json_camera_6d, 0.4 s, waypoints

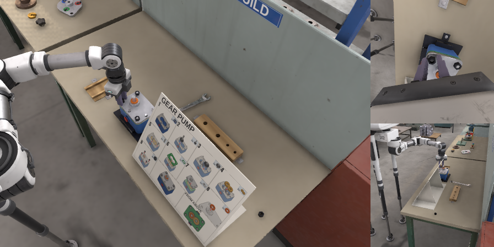R -245 -94 1141, -3 57 82, 36 -76 54, 23. Base. Camera 998, 3 -57 -82
{"arm": {"position": [-0.245, -0.094, 1.141], "rotation": [-0.931, -0.315, 0.185, 0.364, -0.760, 0.538], "gripper": 0.023}, "base": [0.000, 0.000, 0.000]}

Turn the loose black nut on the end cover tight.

{"arm": {"position": [-0.246, -0.093, 1.140], "rotation": [-0.884, -0.399, 0.245, 0.467, -0.719, 0.515], "gripper": 0.012}, "base": [0.000, 0.000, 0.000]}
